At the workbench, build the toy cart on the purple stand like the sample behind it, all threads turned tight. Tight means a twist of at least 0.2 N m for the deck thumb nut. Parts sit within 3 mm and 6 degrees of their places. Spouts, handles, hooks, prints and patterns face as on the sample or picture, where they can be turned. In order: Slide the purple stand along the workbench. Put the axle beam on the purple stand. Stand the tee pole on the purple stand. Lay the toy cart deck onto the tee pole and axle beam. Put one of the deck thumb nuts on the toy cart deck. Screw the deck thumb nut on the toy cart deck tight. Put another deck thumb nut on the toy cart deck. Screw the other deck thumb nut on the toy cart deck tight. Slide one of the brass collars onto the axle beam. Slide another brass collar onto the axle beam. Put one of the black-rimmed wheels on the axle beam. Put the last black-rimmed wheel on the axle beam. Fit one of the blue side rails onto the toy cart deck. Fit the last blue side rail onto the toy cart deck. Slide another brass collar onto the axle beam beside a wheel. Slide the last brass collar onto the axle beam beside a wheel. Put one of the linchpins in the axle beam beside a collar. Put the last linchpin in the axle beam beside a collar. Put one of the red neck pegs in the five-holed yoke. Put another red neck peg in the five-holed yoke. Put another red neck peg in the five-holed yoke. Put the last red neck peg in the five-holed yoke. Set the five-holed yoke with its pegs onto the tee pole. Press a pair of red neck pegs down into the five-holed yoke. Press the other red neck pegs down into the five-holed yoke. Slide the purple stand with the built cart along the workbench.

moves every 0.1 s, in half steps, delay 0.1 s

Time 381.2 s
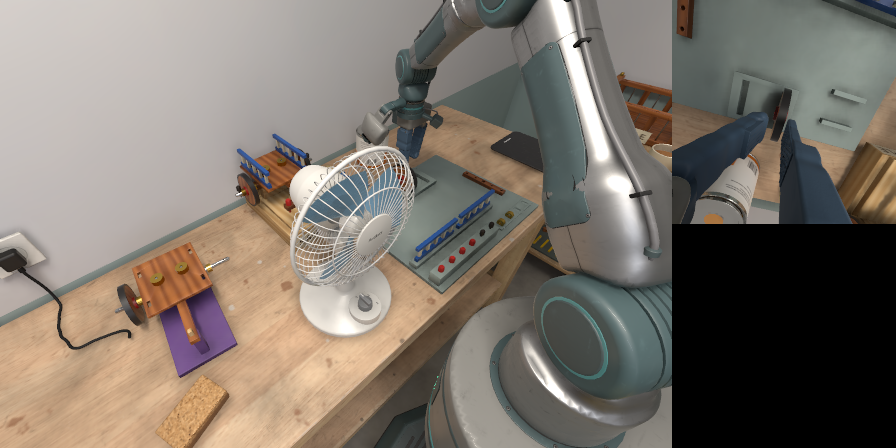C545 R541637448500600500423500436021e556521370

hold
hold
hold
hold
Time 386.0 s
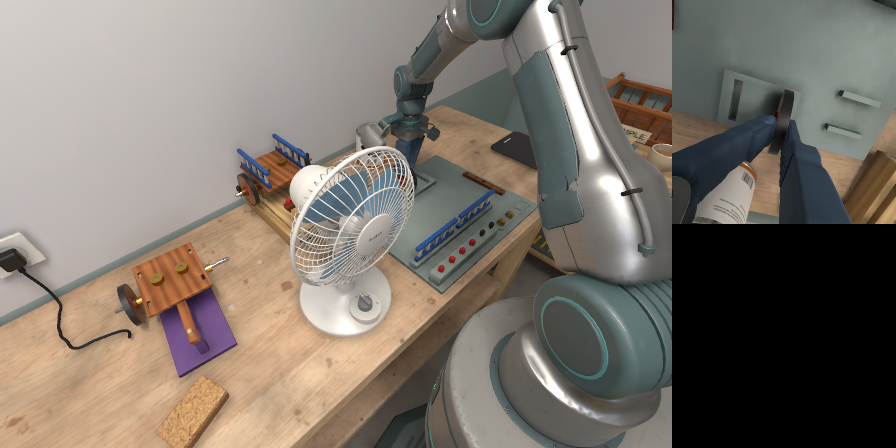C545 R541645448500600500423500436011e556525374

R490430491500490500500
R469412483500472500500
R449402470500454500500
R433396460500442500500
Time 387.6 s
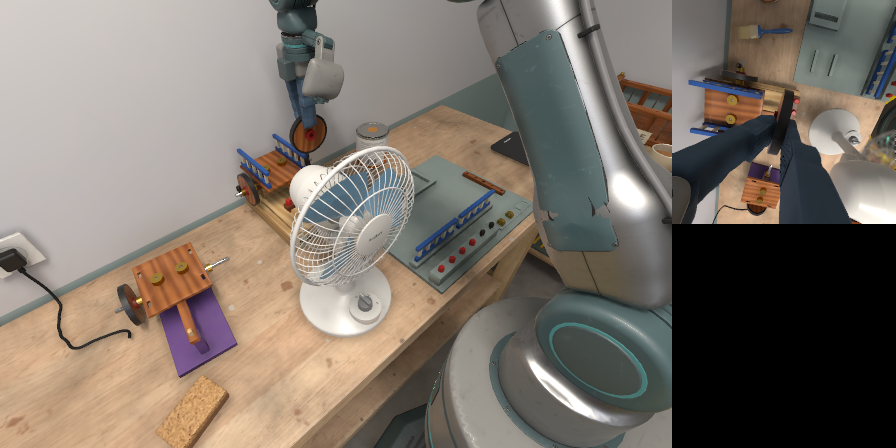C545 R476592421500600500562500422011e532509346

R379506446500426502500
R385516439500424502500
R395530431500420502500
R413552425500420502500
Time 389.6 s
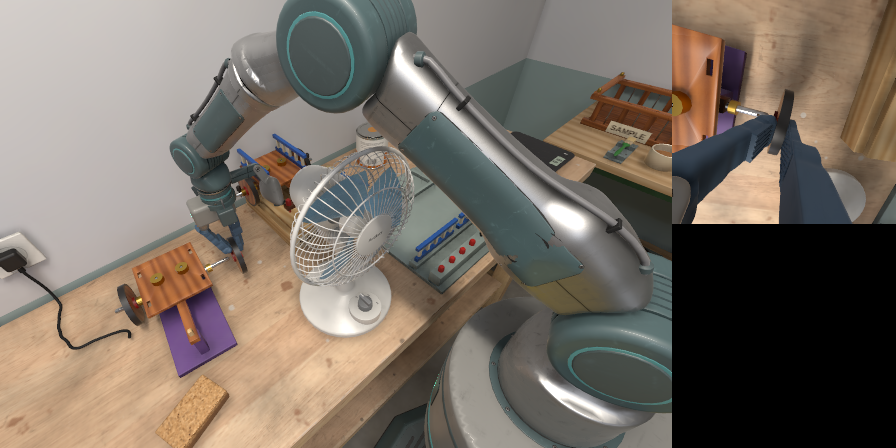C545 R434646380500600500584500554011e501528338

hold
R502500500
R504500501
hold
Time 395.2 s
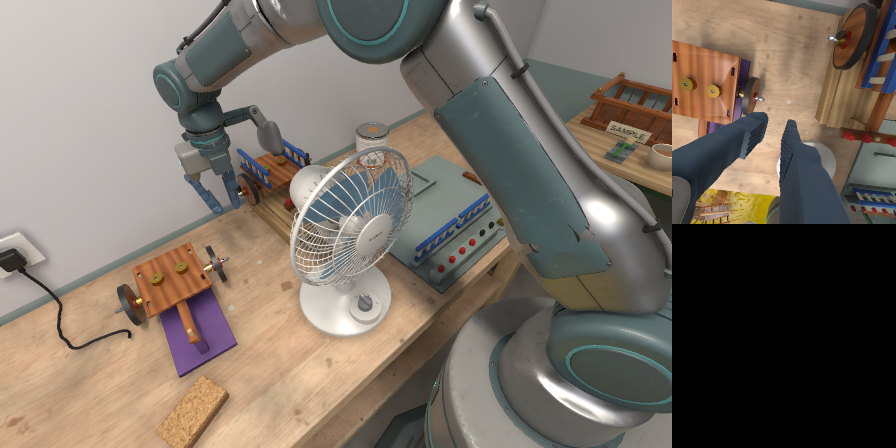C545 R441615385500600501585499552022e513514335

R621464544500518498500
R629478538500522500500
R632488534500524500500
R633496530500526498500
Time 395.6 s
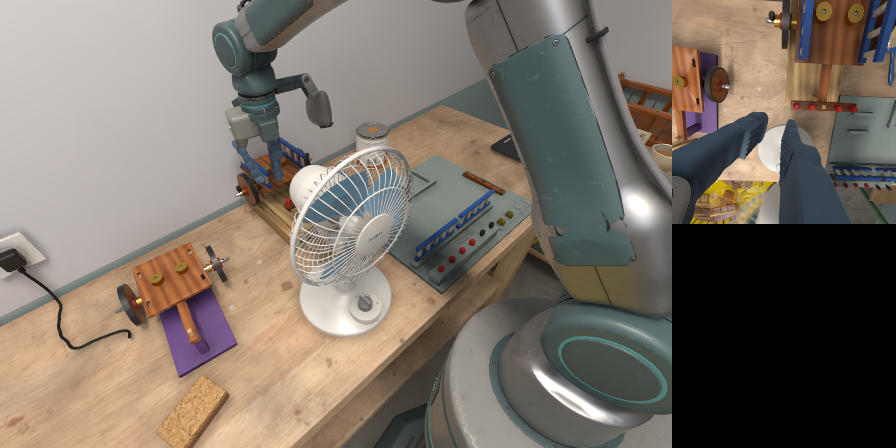C545 R462607394500600501590499543022e528504335

R631500528500528498500
R632506526500528498500
R634512523500528498500
R635516521500530498500
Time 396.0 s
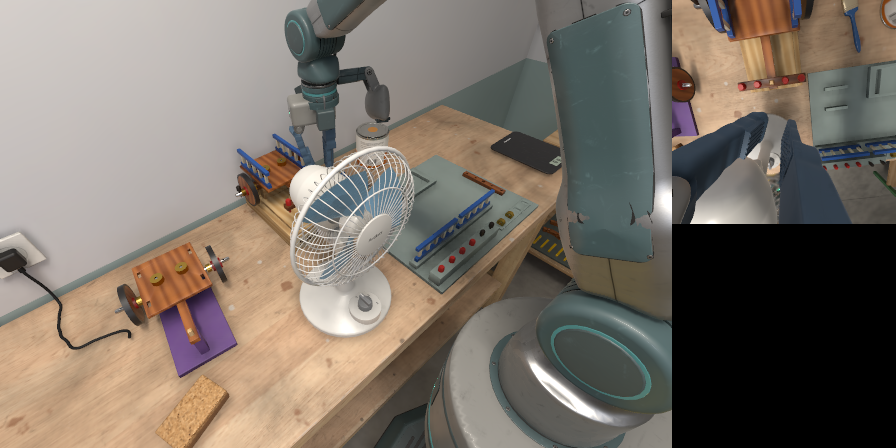C545 R492606401500600500597500523022e542498334

R635516521500530498500
R633518520500530498500
R633520520500532498500
R633522518500534498500
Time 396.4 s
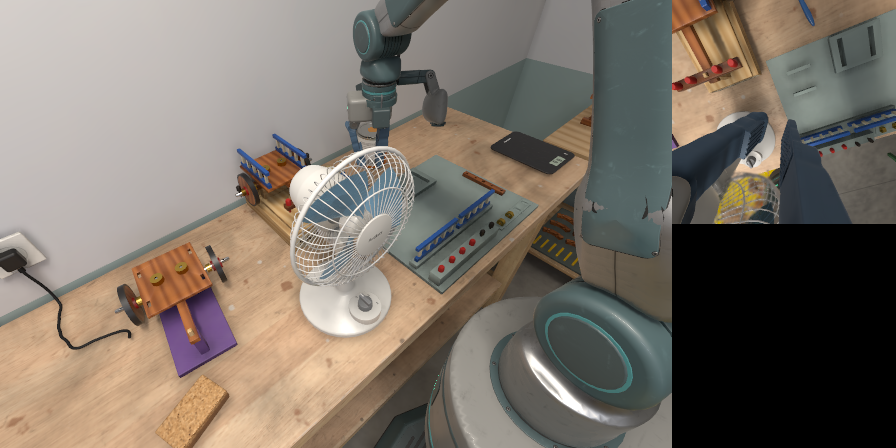C545 R519609406500600500600500503022e553495333

R633526518500534498500
R631528518500534498500
R631532520500538498500
R629536517500542498500
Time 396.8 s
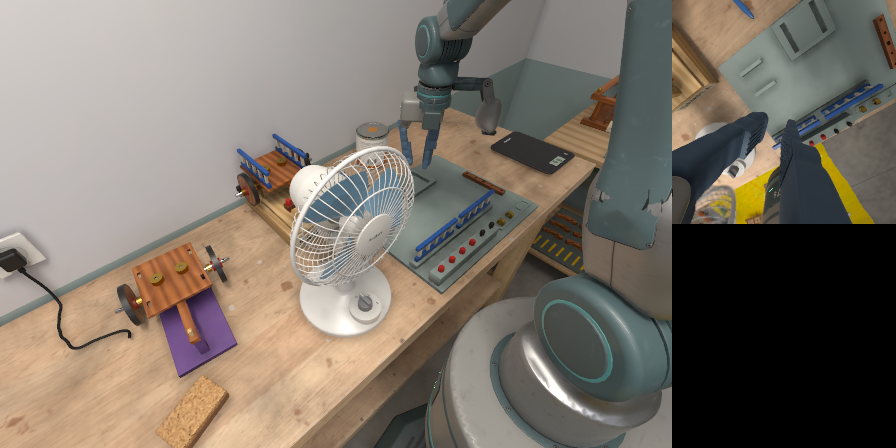C545 R546614410500600500598500479022e563494335

R628544515500546498500
R621558511500556498500
R611572509500564498500
R587580504500558498500
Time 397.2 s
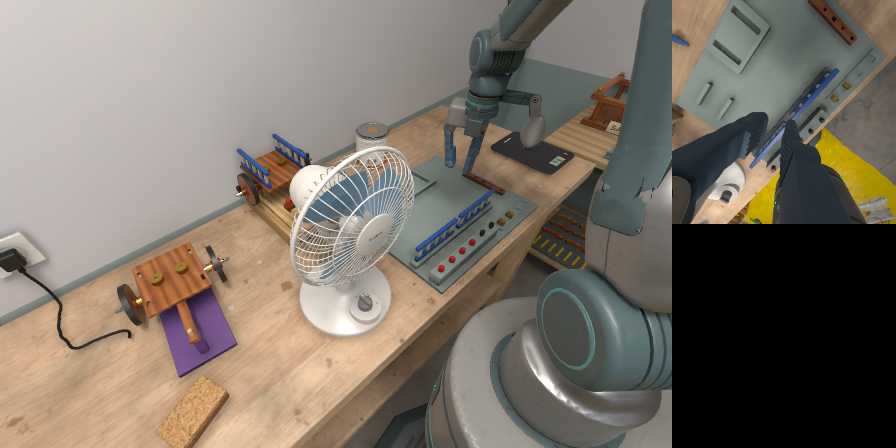C545 R572622414499600500585500448022e572497342

R563580502500544498500
R533570499500526498500
R512558501
R500542498
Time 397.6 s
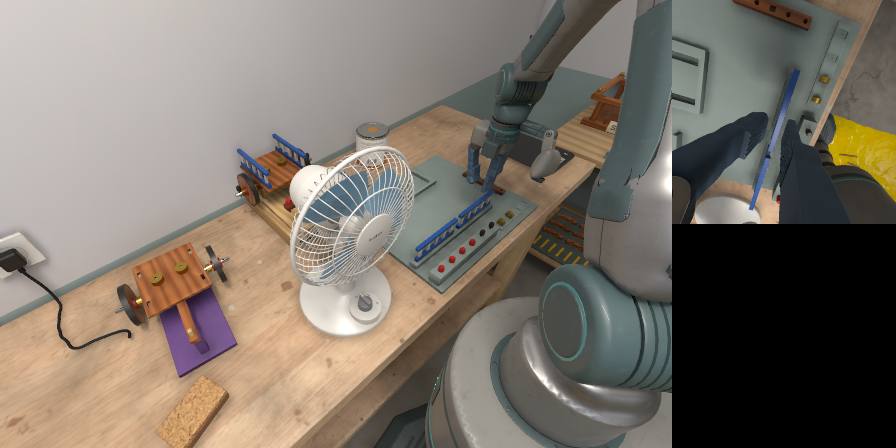C545 R586638415499600499564500423022e579504352

R498530498
R498516498
hold
hold
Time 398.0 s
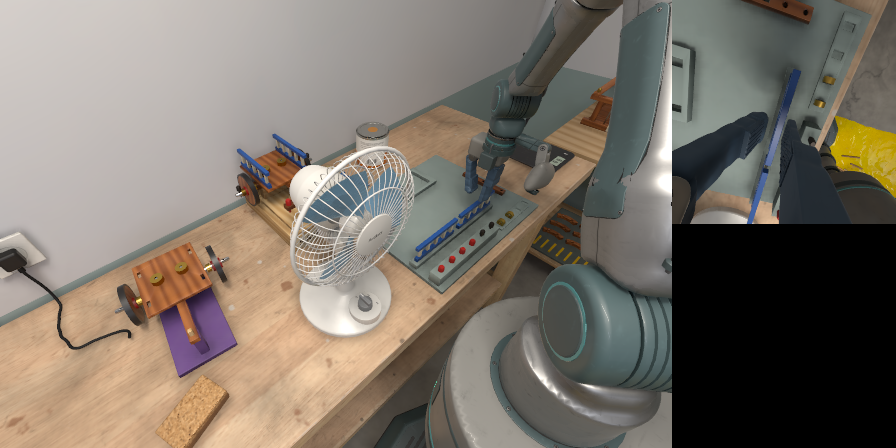C545 R586644415500600500564500423022e579507356

hold
hold
hold
R499500496
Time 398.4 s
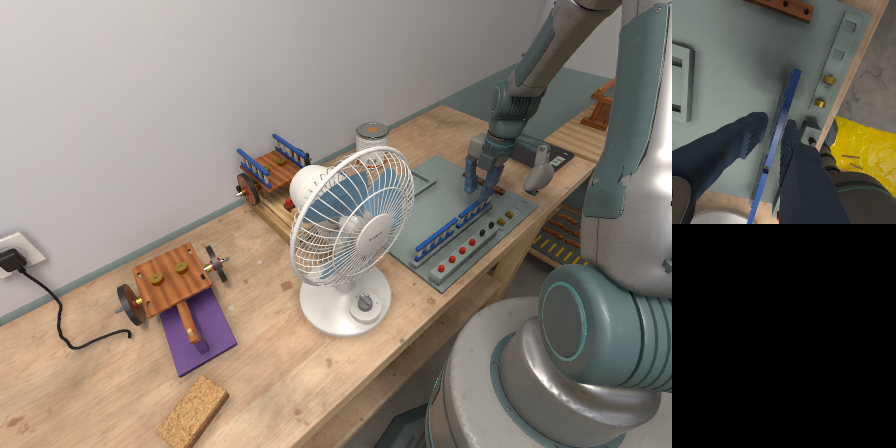C545 R586644415500600500564500423022e579507356

hold
hold
hold
hold
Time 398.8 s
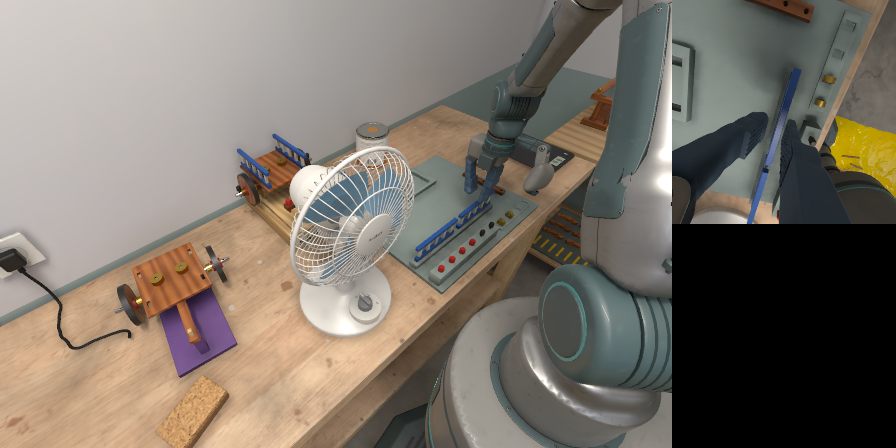C545 R586644415500600500564500423022e579506356

hold
hold
hold
hold
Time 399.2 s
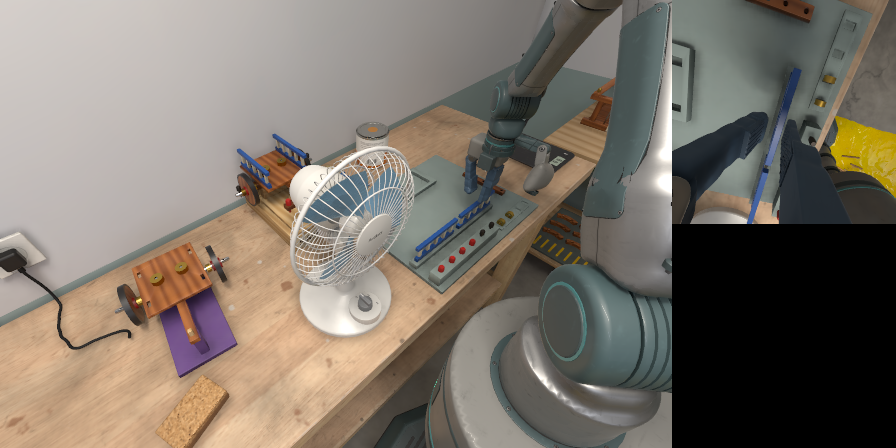C545 R586644415500600500564500423022e579506356

hold
hold
hold
hold
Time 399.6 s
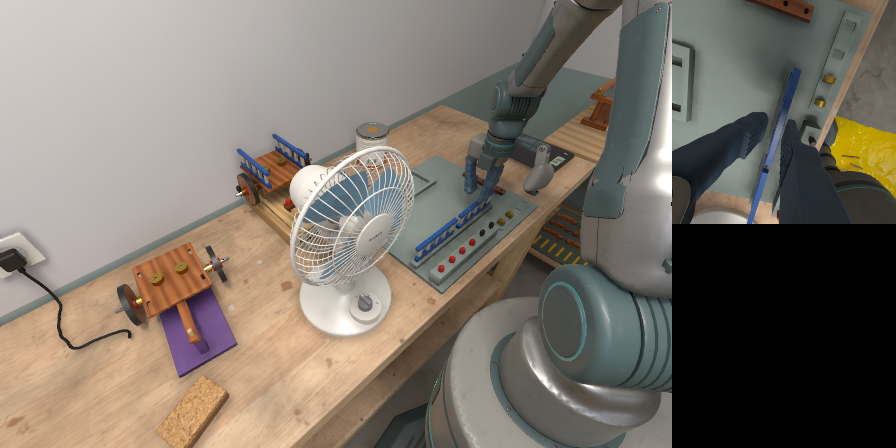C545 R586644415500600500564500423022e579506356

hold
R503512497500500500494
R503524495
R503536495
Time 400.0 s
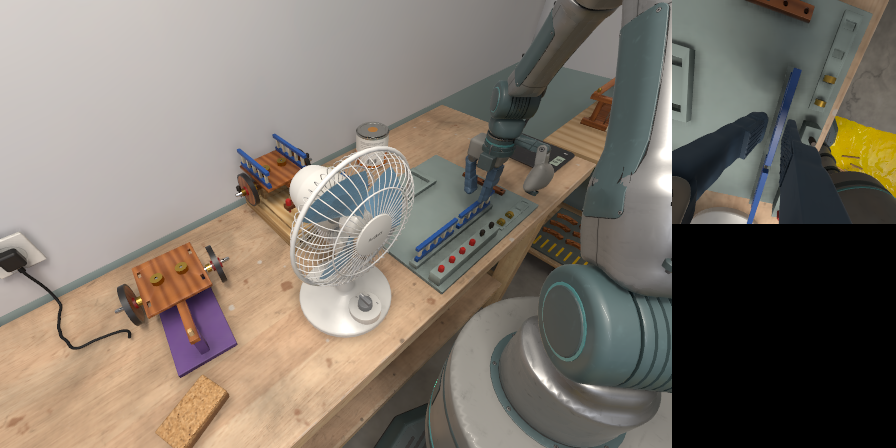C545 R586645415500600500564500423022e579507356

R501542496
R501548496
R498548498
R498538498
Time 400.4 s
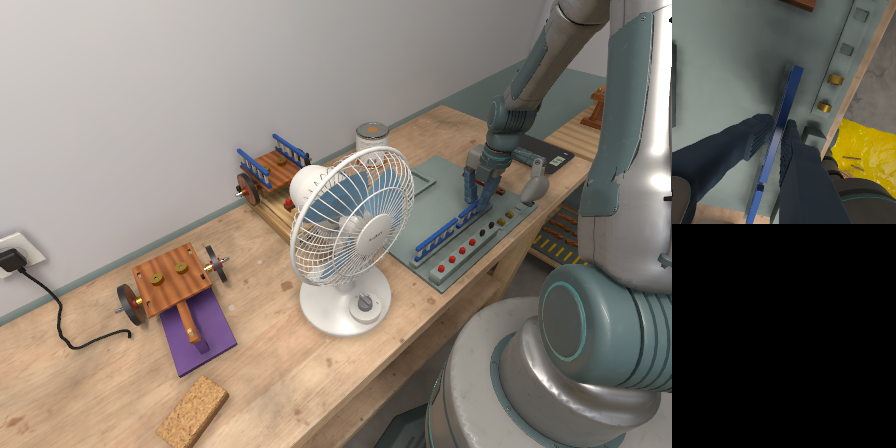C545 R586652414500600499564500423016e580511361

R498528500
R498514500
hold
hold
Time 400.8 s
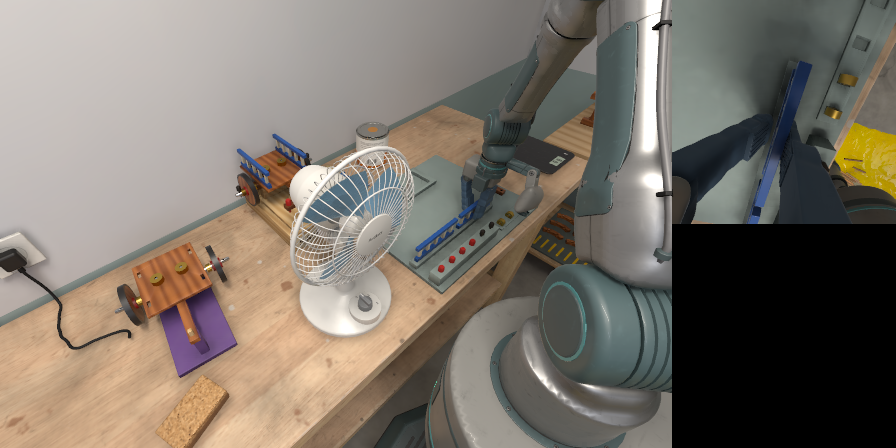C545 R586659415500600499564500423016e580515365

hold
R500500498502500500484
hold
R500500498500500500500
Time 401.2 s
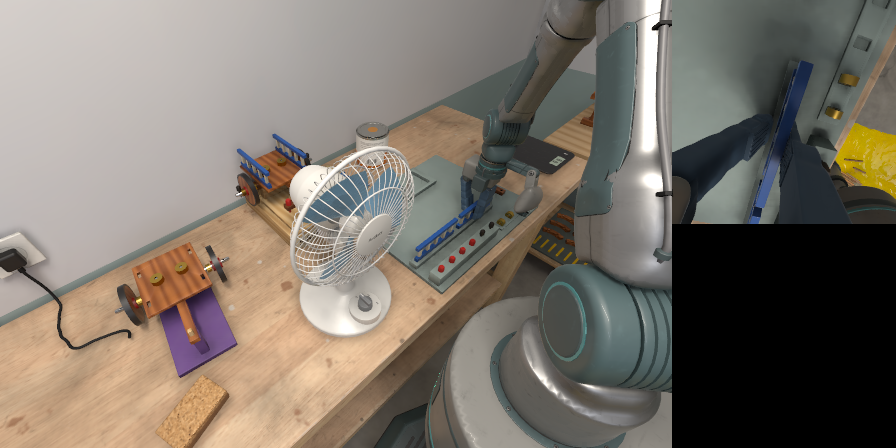C545 R586659415500600500564500423016e580515365

hold
hold
hold
hold
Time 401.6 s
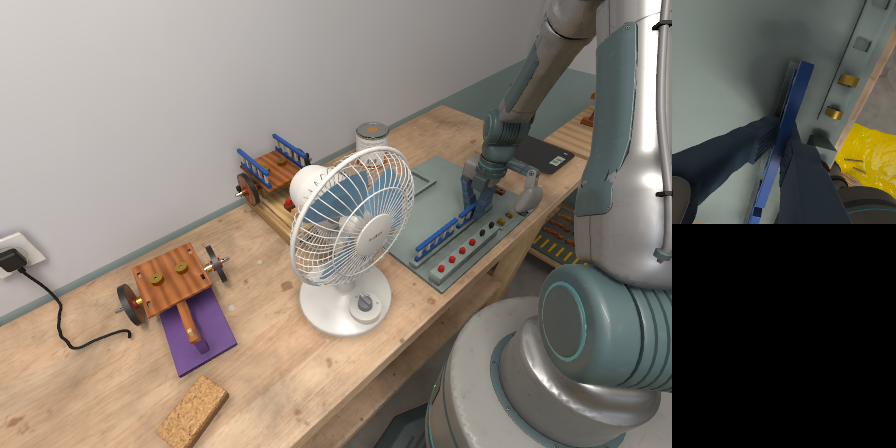C545 R586659415500600500564500423007e580515365

hold
hold
hold
R501498496
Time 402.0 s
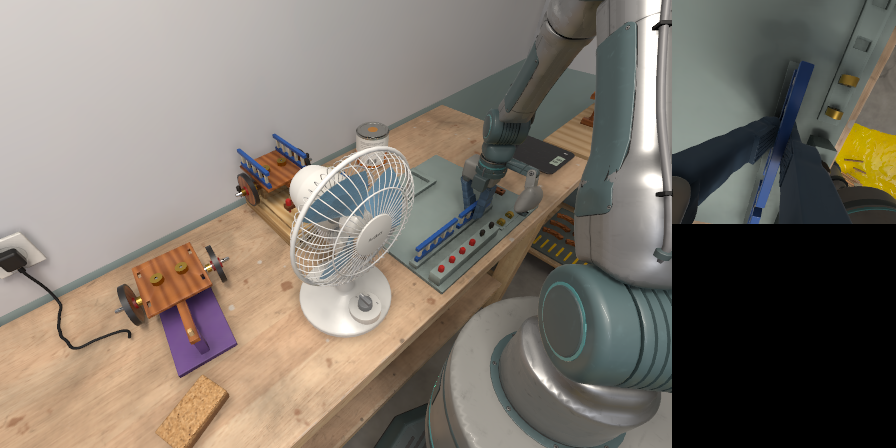C545 R586659415500600500564500423007e580515365

R501486496
R500468498
R500442498
R500420498
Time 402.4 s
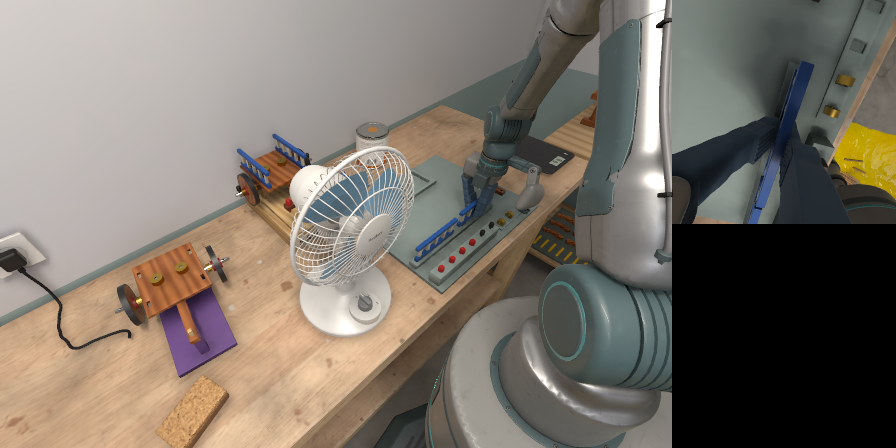C545 R586656415500600500564500423007e580513363

R501408496
R500410498
R500428498
R498452498
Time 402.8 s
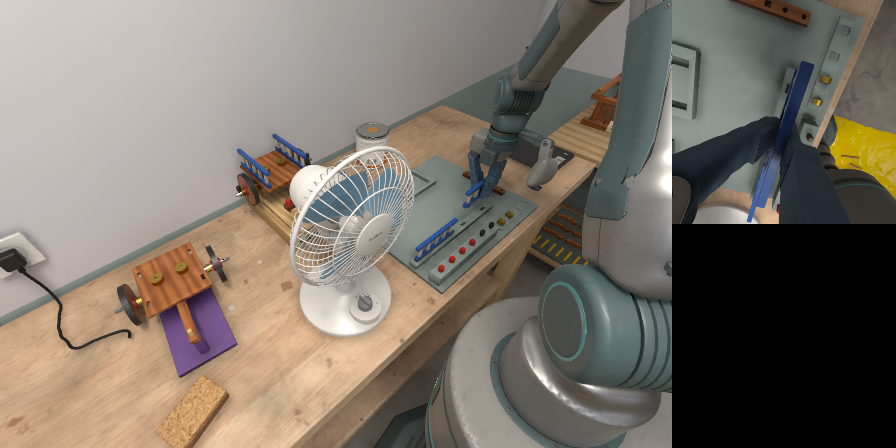C545 R586641415500600500564500423007e579504352

R498478498
hold
hold
hold
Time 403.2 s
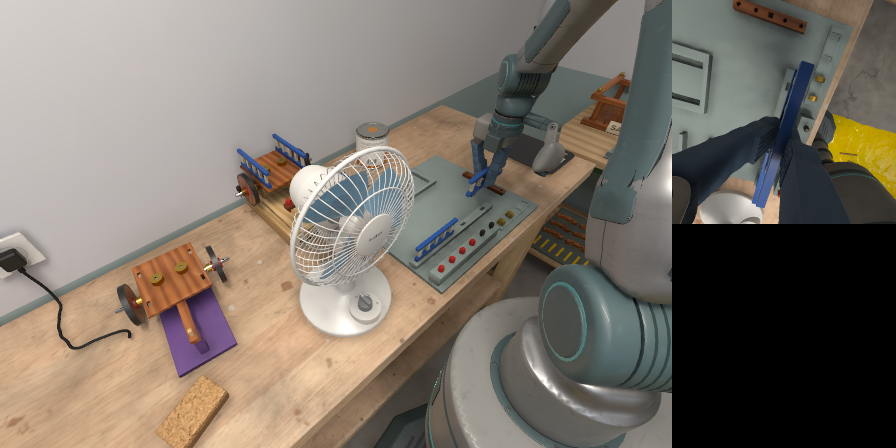C545 R586632415500600500564500423007e578501348

hold
B500501500
B501506500
B502514500
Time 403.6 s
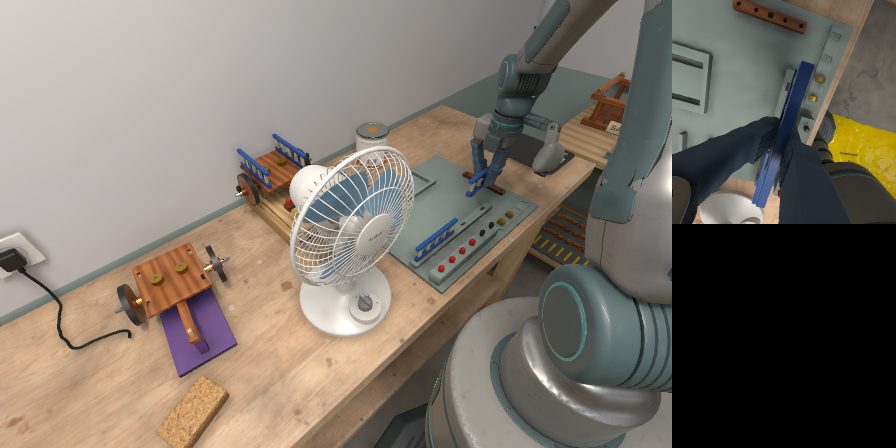C545 R586632415500600500564500423007e578501348

B503516500
B502510500
hold
hold
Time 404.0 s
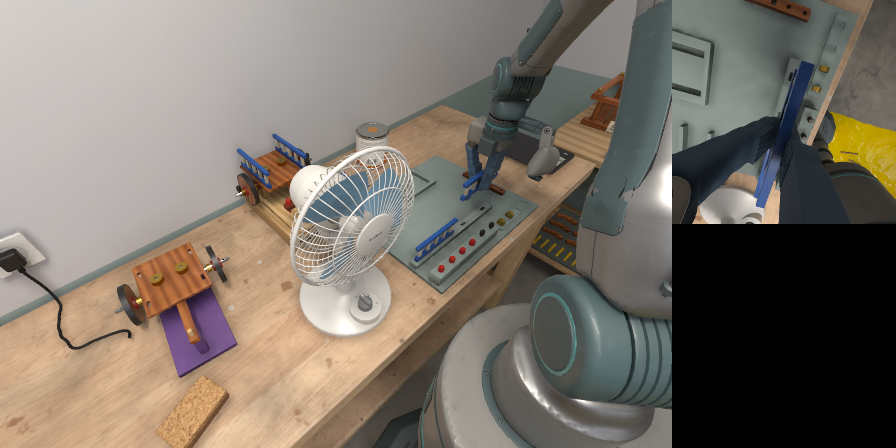C545 R582632411500600500564500423007e574501345

hold
hold
hold
hold
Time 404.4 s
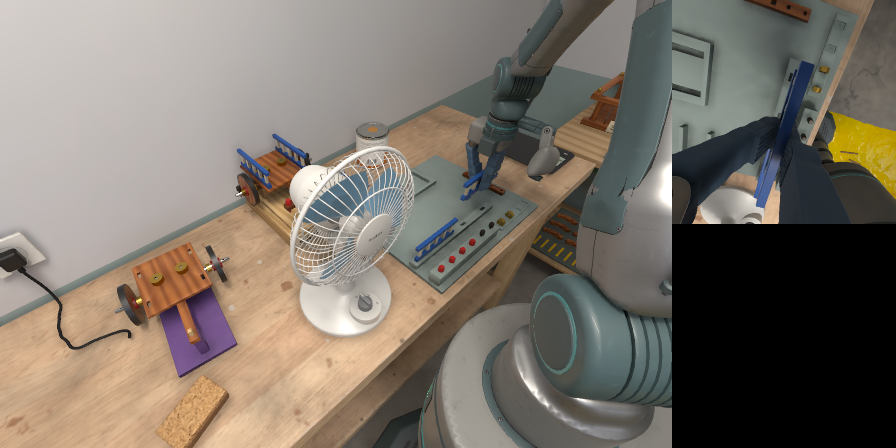C545 R582632412500600500564500423007e574501345

hold
hold
hold
hold
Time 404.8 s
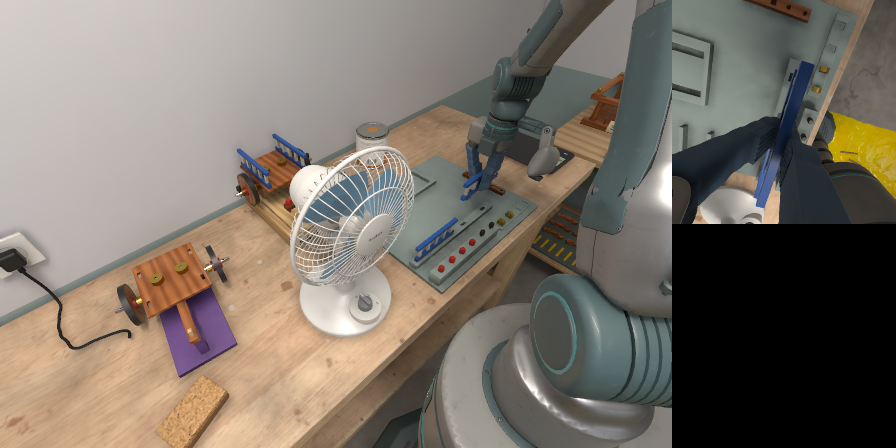C545 R582632412500600500564500423007e574501345

hold
hold
hold
hold
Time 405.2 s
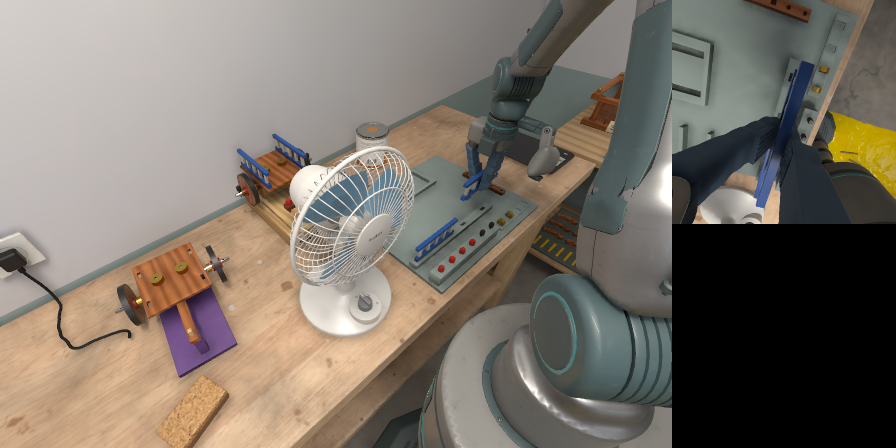C545 R582632412500600500564500423007e574501345

hold
hold
hold
hold
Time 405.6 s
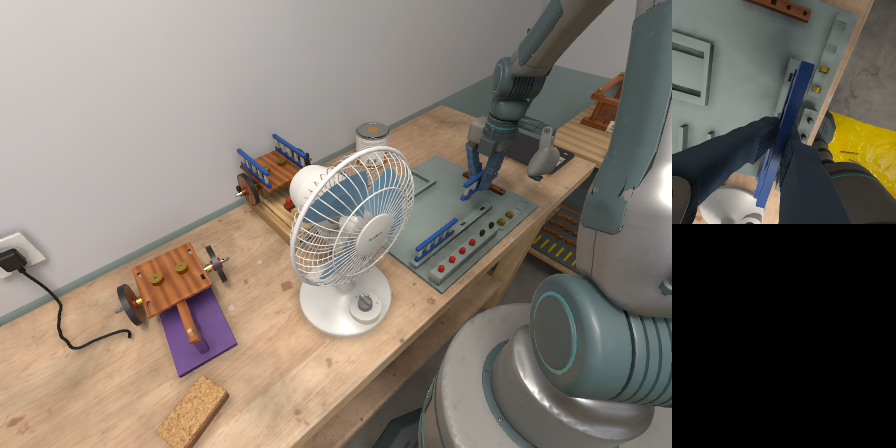C545 R582632412500600500564500423007e574501345

hold
hold
hold
hold
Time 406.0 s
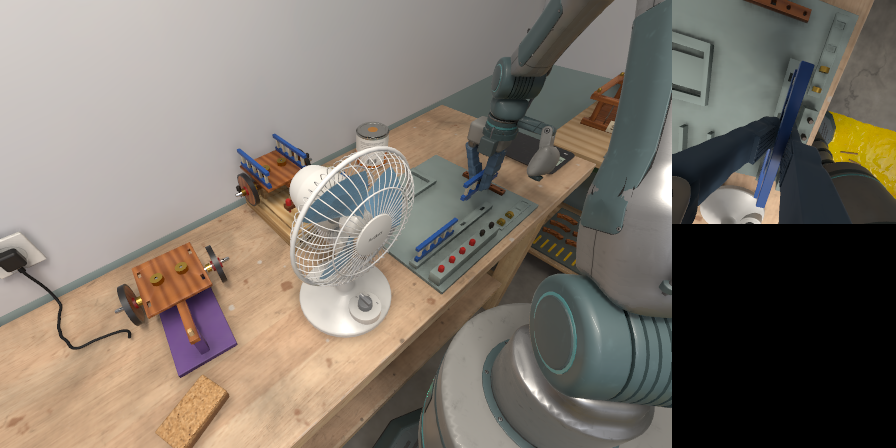C545 R582632412500600500564500423007e574501345

hold
hold
hold
hold
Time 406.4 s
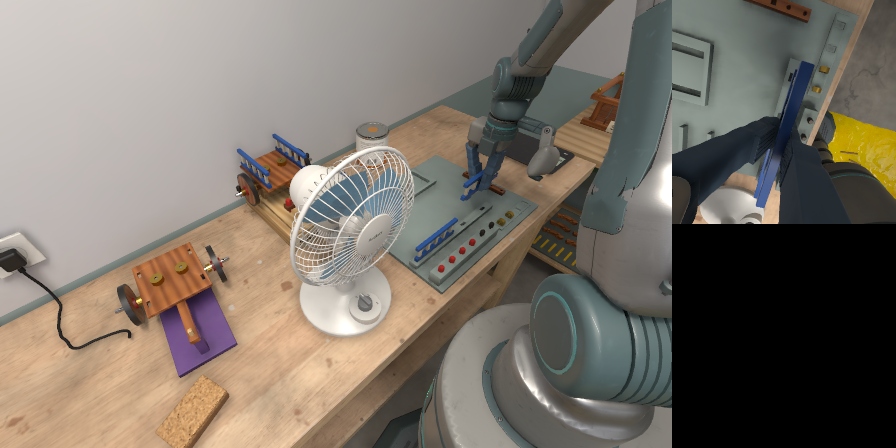C545 R582632412500600500564500423007e574501345

hold
hold
hold
hold
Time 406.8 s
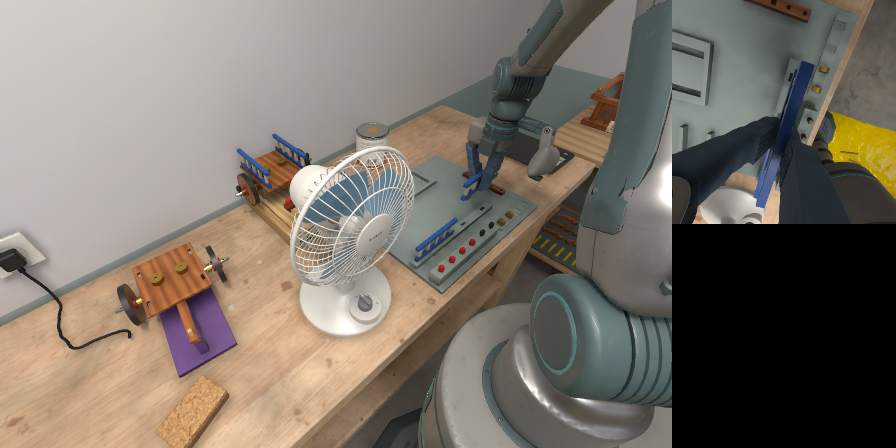C545 R582632412500600500564500423007e574501345

hold
hold
hold
hold
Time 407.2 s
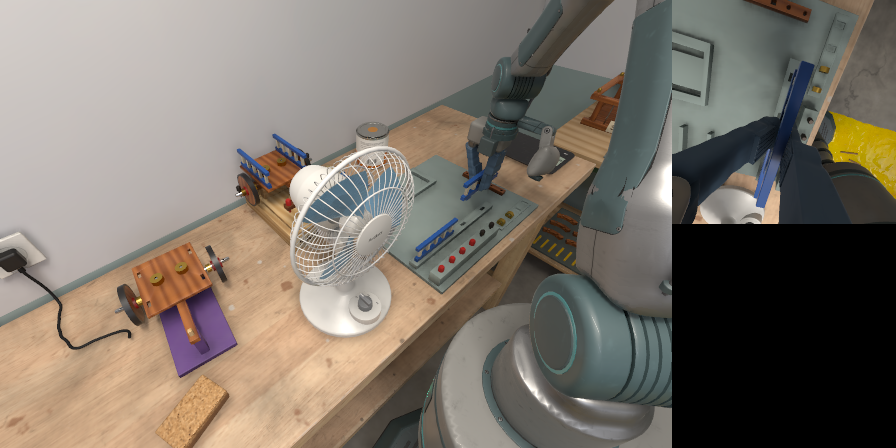C545 R582632412500600500564500423007e574501345

R500484498
R498464498
R488440499
R469424501
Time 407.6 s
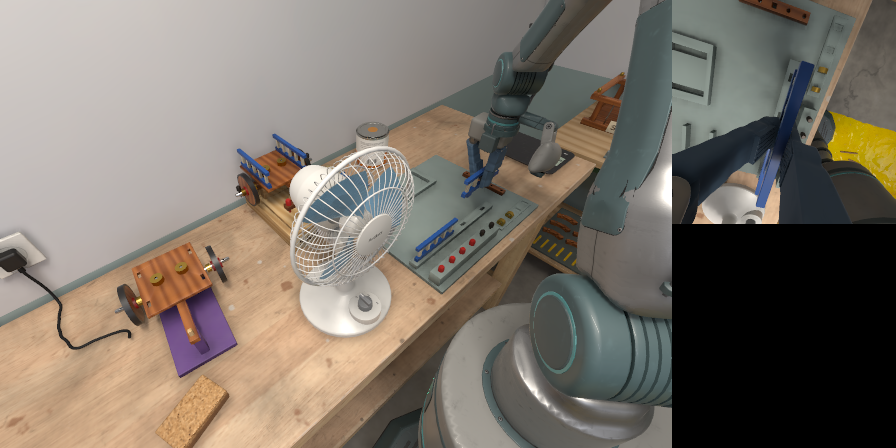C545 R582630412500600500564500423007e574500343

R435420508
R404428515500502500500
R383440518
R377448519500502502500
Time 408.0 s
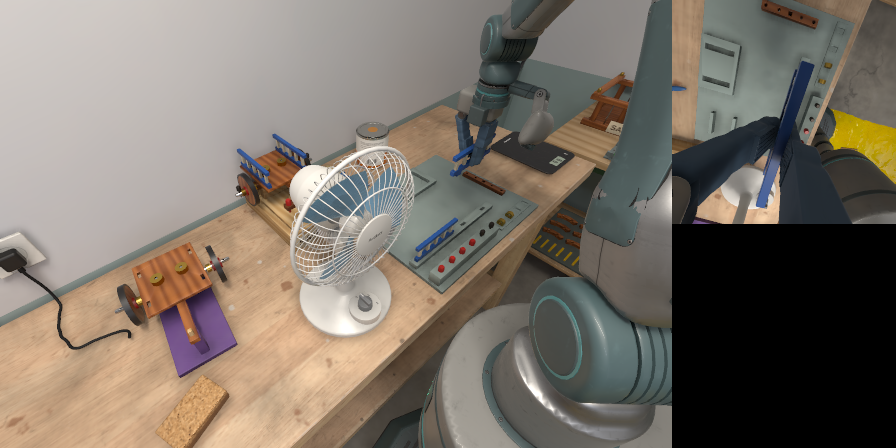C545 R573615413500600500564500423007e568496336

R373456516500504502500
R372462512500506502500
R368470503500510502500
R368476494502514502500
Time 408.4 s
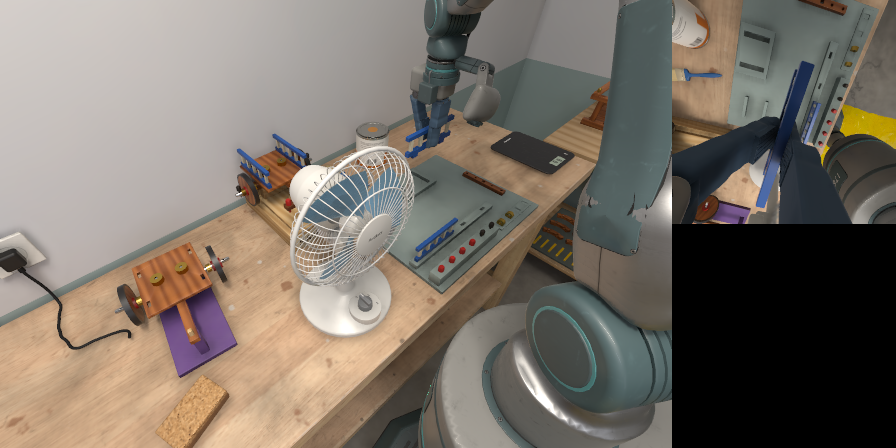C545 R544603417501600500561499421007e559496335

R367484482502518502500
R367490472500522502500
R368496466500526502500
R369502462500528502500
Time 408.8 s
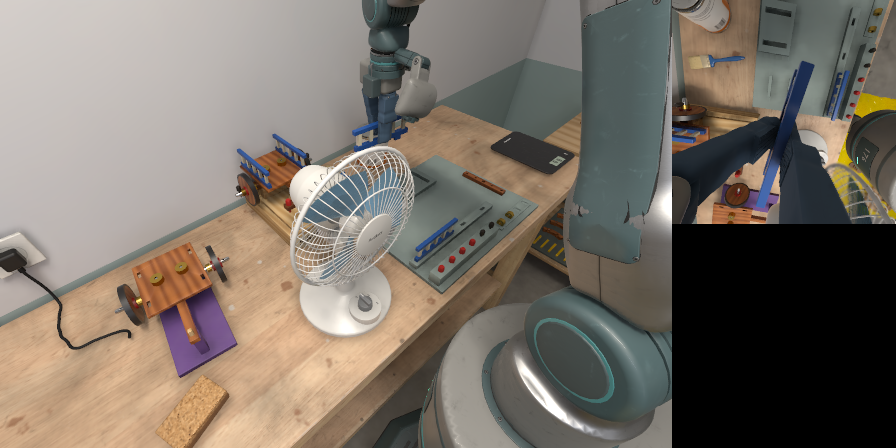C545 R520599415501600500553500415007e550497334

R371506454502530502500
R372508450502532502500
R375510447500534502500
R377514445500534502500
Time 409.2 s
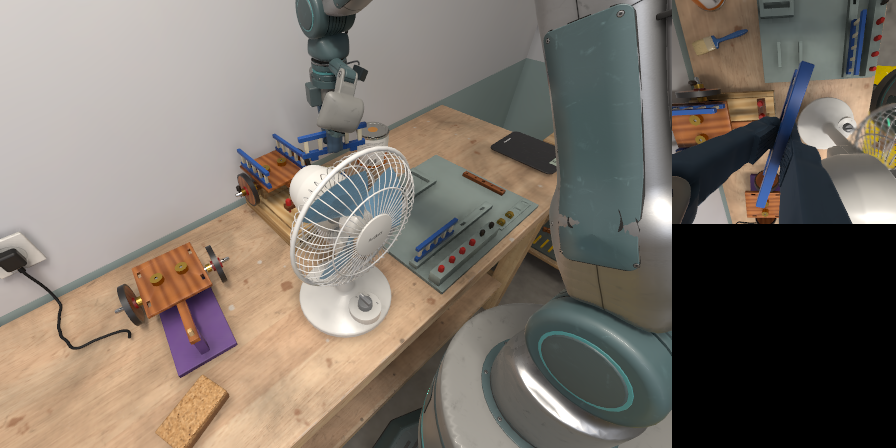C545 R494599407501600500535500406007e539499333

R378518443500536502500
R378518439500536502500
R379520437500536502500
R379522437500538502500
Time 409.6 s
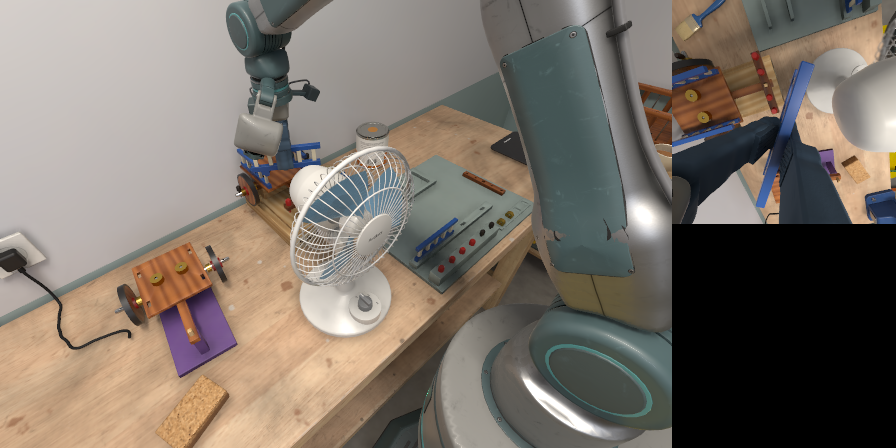C545 R465602394501600500507500400007e527503332

R379522437502538502500
R381524438502538502500
R383524436500538502500
R383526436500540502500
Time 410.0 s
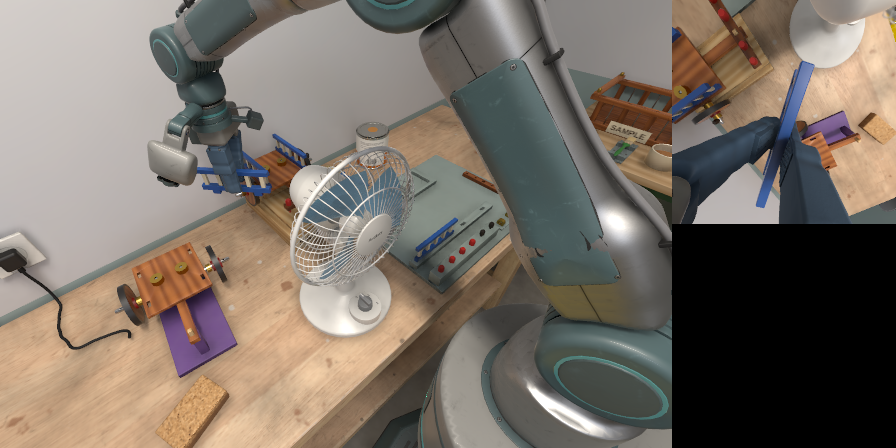C545 R440605381501600501481501402007e513510329

R381528436500540502500
R383530436500540502500
R385534437500542502500
R388538435502544502500
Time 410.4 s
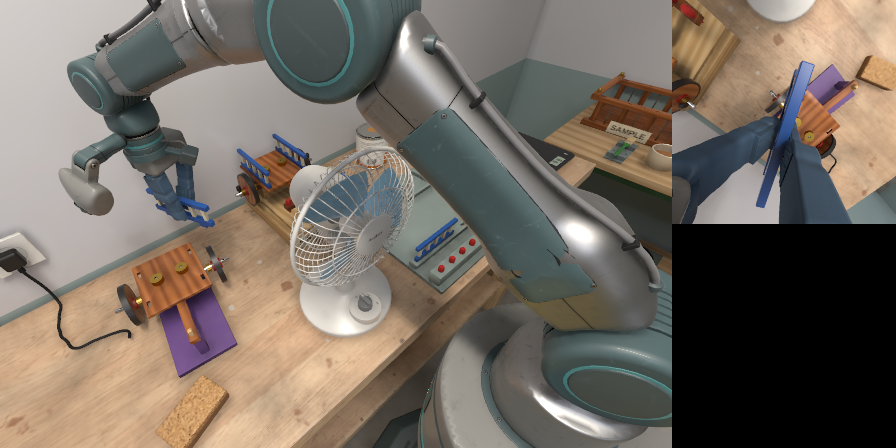C545 R419610369501600500457501410007e497522327

R394552435502546502500
R404564435502548502500
R424576446500542502500
R448578459500532502500
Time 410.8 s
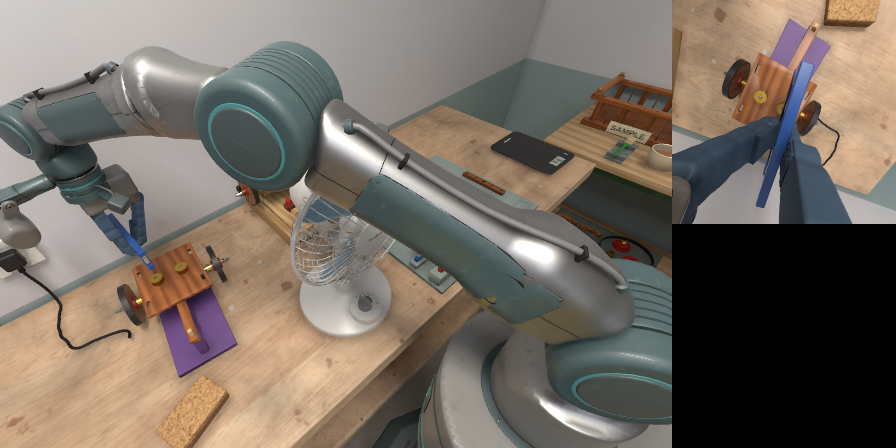C545 R394620354501600500428501431007e482541322

R476570480500518502500
R493556494
R503542503
R503530503
